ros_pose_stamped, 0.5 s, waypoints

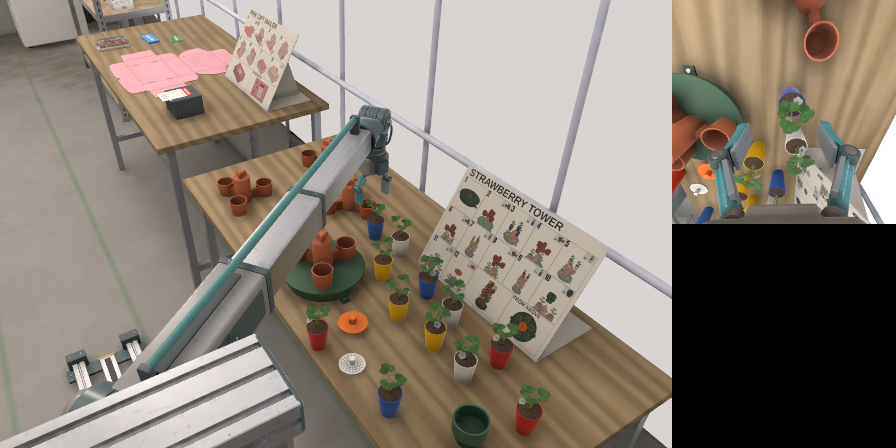R 608 -767 849, 0 0 -100, 8 -100 0, 78. Base. Camera -490 -14 1729, 70 -40 -59, -51 -86 -2
pose: {position: {x: 0.6079, y: -0.7666, z: 0.8492}, orientation: {x: -0.999, y: -0.040, z: 0.001, w: 0.002}}
gripper: {position: 0.0781}
base: {forward: 0.0000, left: 0.0000, turn_left: 0.000}

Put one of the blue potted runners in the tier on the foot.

pose: {position: {x: 0.6070, y: -0.7825, z: 0.8396}, orientation: {x: -0.998, y: -0.058, z: 0.001, w: 0.001}}
